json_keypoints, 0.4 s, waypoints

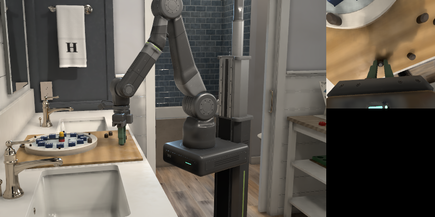R 372 -131 931, 0 0 -100, -72 -69 0, 17. Base. Camera 1070 1091 1315, -59 -79 -17, -80 60 0
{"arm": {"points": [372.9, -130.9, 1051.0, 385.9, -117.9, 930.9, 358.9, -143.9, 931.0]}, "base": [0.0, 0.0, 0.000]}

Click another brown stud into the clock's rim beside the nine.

{"arm": {"points": [374.4, -131.1, 1061.9, 381.3, -124.2, 941.9, 366.8, -138.0, 941.9]}, "base": [-0.1, 0.0, 0.000]}
